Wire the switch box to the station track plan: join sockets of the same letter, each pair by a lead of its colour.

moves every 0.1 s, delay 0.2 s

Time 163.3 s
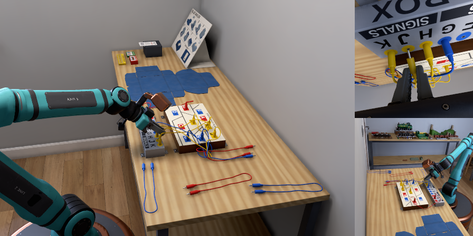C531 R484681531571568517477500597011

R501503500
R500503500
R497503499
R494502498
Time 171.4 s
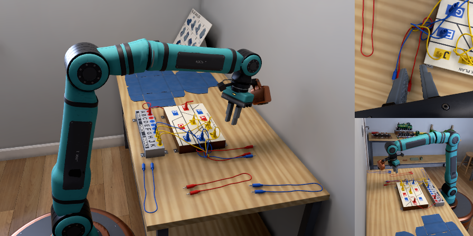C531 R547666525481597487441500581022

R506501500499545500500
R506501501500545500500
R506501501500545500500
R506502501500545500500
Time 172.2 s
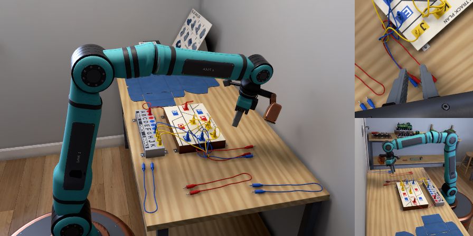C531 R551667526477597507528500596022

R506503501500546500500
R506503501500545500500
R506504501500545500500
R506503500501545500500
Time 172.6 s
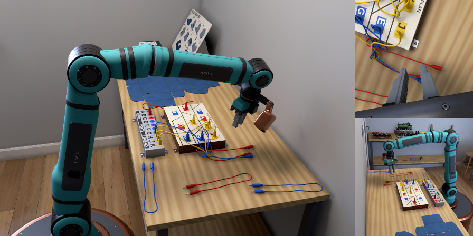C531 R554669526484597518574500567022

R506503500501545500500
R506504501501545500500
R506505501500545500500
R506506502500545500500
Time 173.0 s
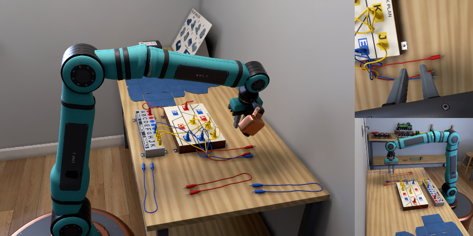C531 R556670526494597524597500525022

R505506501500546500500
R505506501501546499500
R505507501501546499500
R506508501501545499500
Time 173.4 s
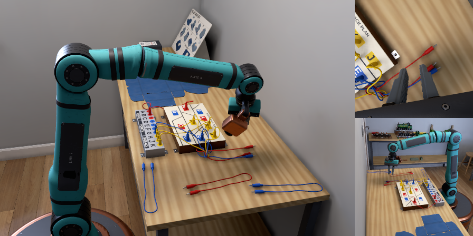C531 R558672527504597525599500483022

R506509501500543500500
R506510501500540500500
R505511501500535500500
R505513501500527500500
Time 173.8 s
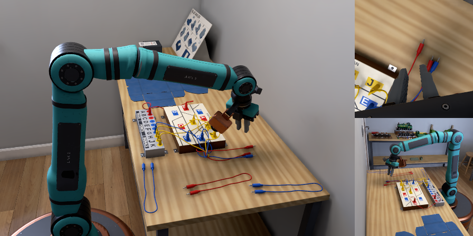C531 R560675527516597520579500438022

R504514502500519499500
R503512502500511500500
R502508501
hold
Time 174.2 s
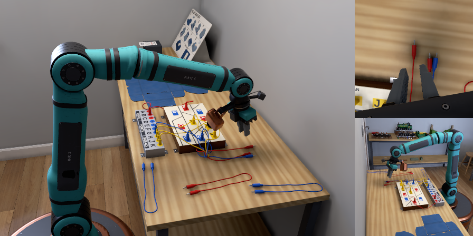C531 R562679527522597513550500413022

R500501500
hold
hold
R502507501501499498500
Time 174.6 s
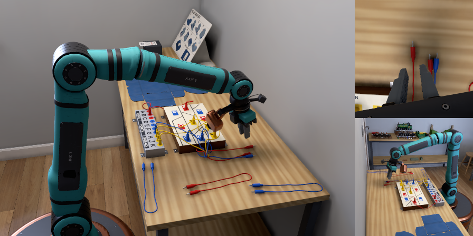C531 R563681528523597512546500411022

R505516503502499496500
R508527504503499494500
R509533505503499494500
R509534505
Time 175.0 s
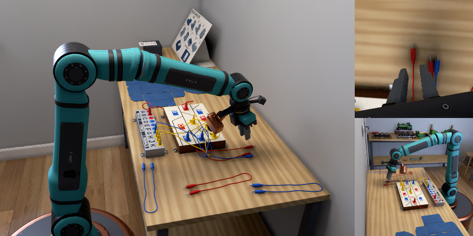C531 R564684528525596513546500411022

R509531505501499497500
R507524504
R505517503
R502510502
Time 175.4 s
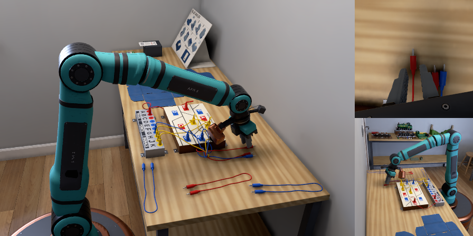C531 R567695530529595515547500412022

hold
hold
R499499500501500500478
hold
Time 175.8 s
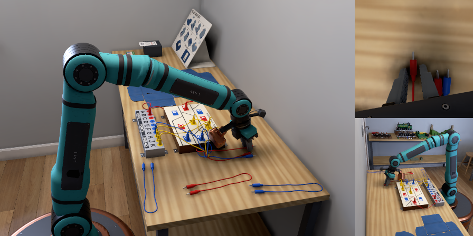C531 R568698530529594515547499412022

hold
R500499500500500500500
hold
hold
hold
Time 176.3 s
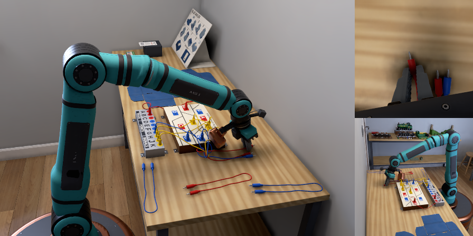C531 R568698530529594516547500412011

R499491499
R498482498500500499500
R495466493
R490453487500499500500
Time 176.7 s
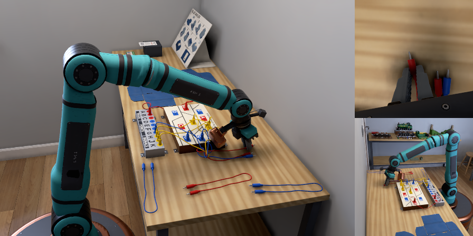C531 R568698530529594516547500412011

R482441478499496501500
R474435471498491503500
R466438467496482506500
R461444466493474508500
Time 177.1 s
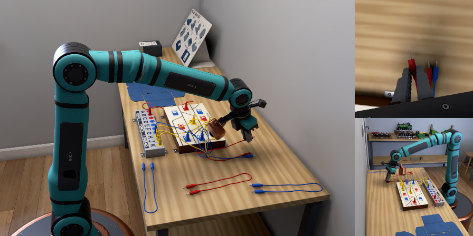C531 R565684526529594516549500413011

R457456470490467510500
R455465475488463510500
R454473481487461510500
R454479487486460509500
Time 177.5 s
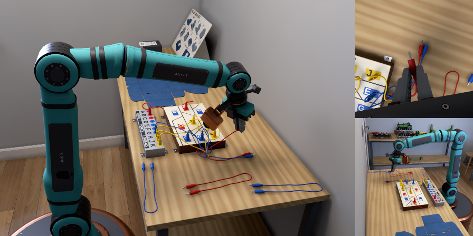C531 R553667516517597515571499429011

R454484493484459508500
R455488499484459506500
R457491505483459504500
R459493511483459502500
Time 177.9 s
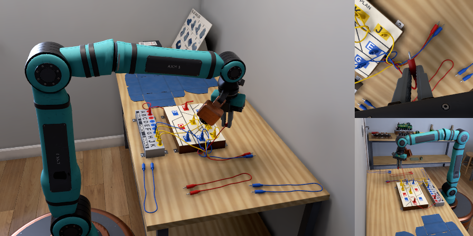C531 R539661513503600505594499465011

R462494517483459500500
R465495522483459499500
R468496526483460497500
R471497529484460495500
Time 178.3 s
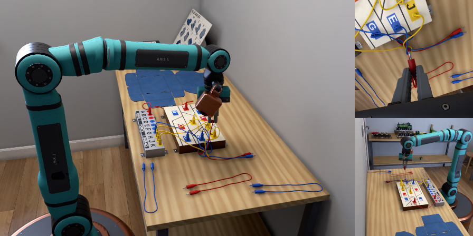C531 R528659515502599489600499503011

R472498532485460493500
R474498534486460491500
R474498536487460490500
R475498538489460488500
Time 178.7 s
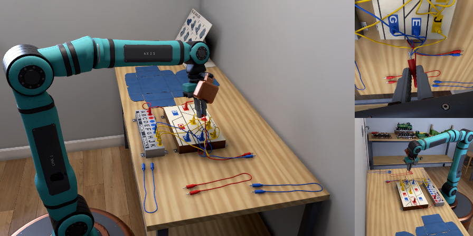C531 R519658525516595474587499550011

R474498540490460487500
R474499543492460486500
R473501547493461486500
R474506549495463486500
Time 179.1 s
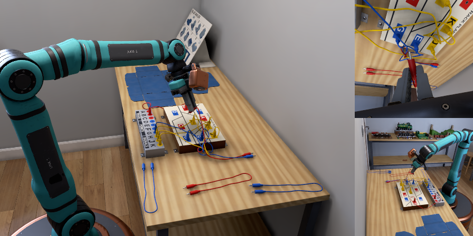C531 R512658536536589472562500578011

R478515544497468488500
R484525535498474491500
R494536520499481493500
R502544506500487495500
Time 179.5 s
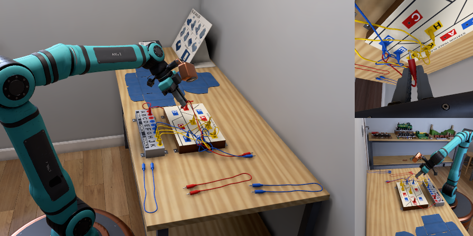C531 R505660550557580484527500596011

R508544496
R509537491
R507526492
R504515494
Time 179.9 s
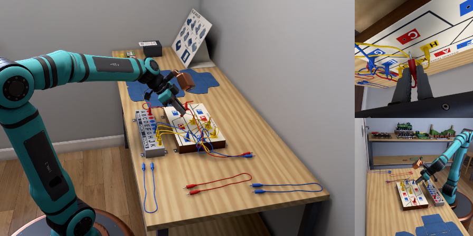C531 R504672555564576494510500600011

hold
hold
hold
hold
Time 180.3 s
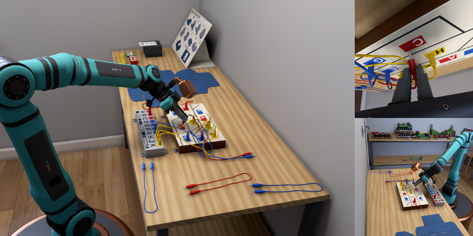C531 R506679553564576495509500600011

hold
hold
R499499499
hold
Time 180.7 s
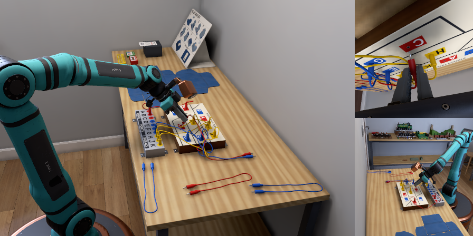C531 R506679553564576495509500600011

hold
R499503498
R500507498
R502509498
R503508499
R503505499
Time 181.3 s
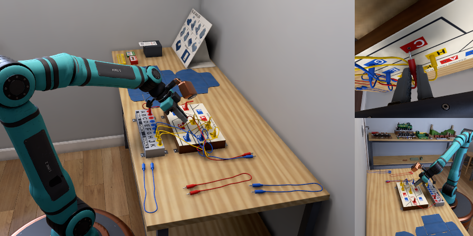C531 R506680552564576494509500600011

R502503500
R500503500
R500504500
R497503500
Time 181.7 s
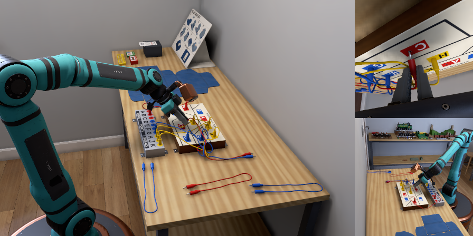C531 R507682552564576495509500600011

R494502499
R492502499
R490502500499499501500
R489502500
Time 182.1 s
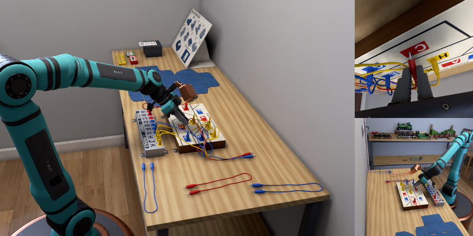C531 R507683552565576495509500600011

R490502500
R492503499
R492503499
hold
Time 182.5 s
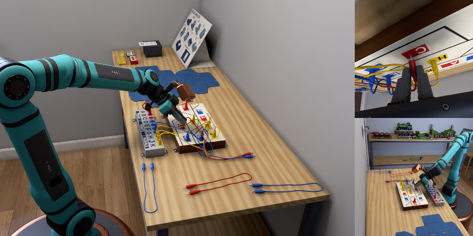C531 R505682553566575495508500600012

R496504499
R498506499
R498510499
R499512499
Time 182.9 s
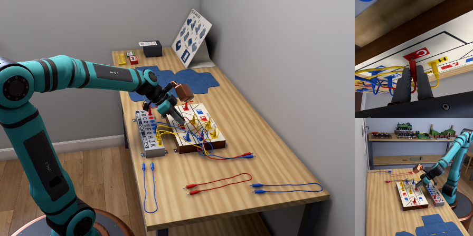C531 R503683553565576495508500600011

R499515499
R500515499
R501514499
R501511499
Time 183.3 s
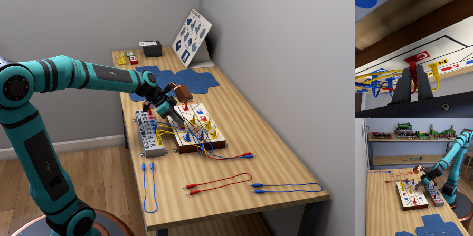C531 R503684553566575495508500600011

hold
hold
hold
R501505498
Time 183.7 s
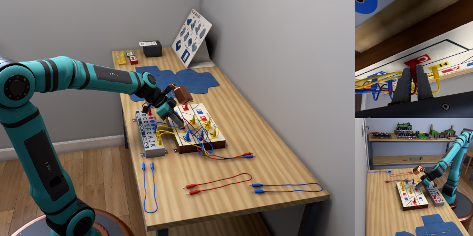C531 R503685553566575495508500600011

R501500498500501502510
R501499498500501502508
hold
hold
R497496499
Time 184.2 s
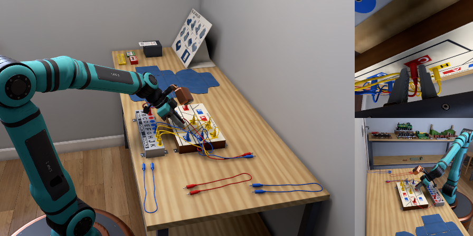C531 R503686553565576494508500600019

R494493500
R489487501
R483478501
R479469500500499500500
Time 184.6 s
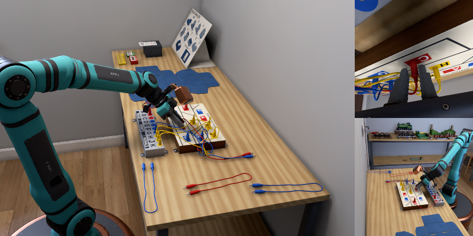C531 R502685553565576494509500600019

R478462494500498501500
R479459488500495502503
R486464482500486505500
R494473479500476507500
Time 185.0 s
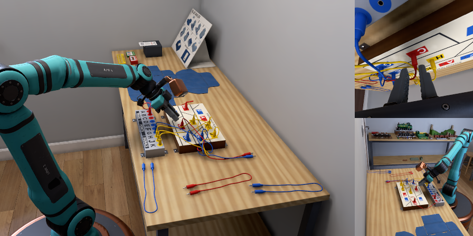C531 R496676552564576495507500600019

R502482479499469509500
R507488480498467509500
R510491482497466509500
R512494483497466509500
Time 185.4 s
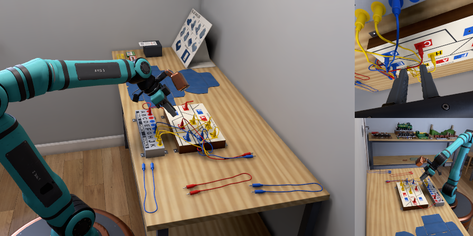C531 R494668546557581509484501599022

R513495484496465509500
R515496484494463509500
R517497483493460509500
R519498483491458509500
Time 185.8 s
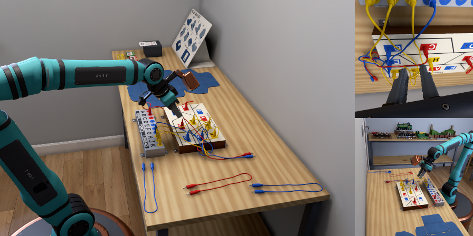C531 R498666541542587524450501587022

R521499482491458508500
R522500483489458507500
R523501483489458506500
R524501483488458505500
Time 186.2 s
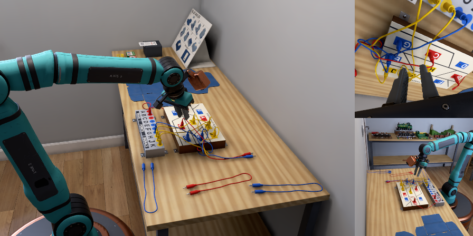C531 R504666536521593529418501557022

R525501483487458504500
R526502484487458502500
R527502484487458501500
R527503484487458499500
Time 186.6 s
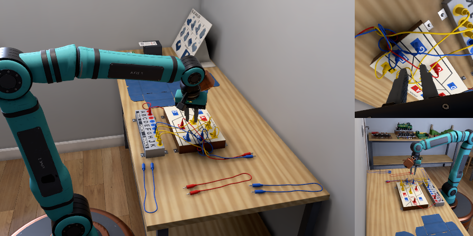C531 R511667531506597524402501521022

R528504485487458498500
R529504486487458496500
R530505486488458495500
R531505487488458493500
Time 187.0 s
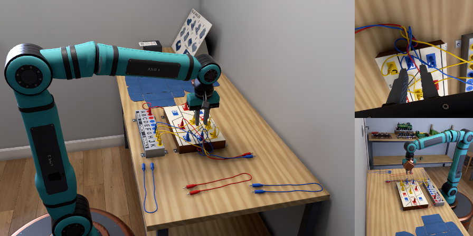C531 R520668526498600510404501471022

R532506487489458492500
R533506487490458491500
R534507488491459490500
R535507488493459489500
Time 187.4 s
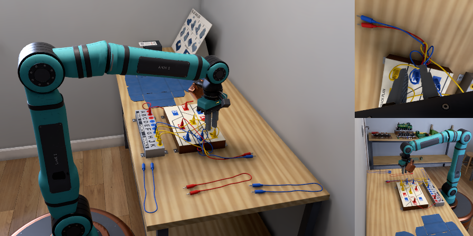C531 R529670522502600498423500436022

R535508489494459488500
R537510490495459487500
R538511491496460487500
R537513492498464488500
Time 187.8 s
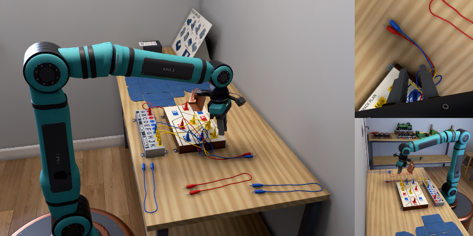C531 R541673518517598494463500407022

R535514493499469490500
R531515495499478492500
R526515497500485495500
R517512499500492497500
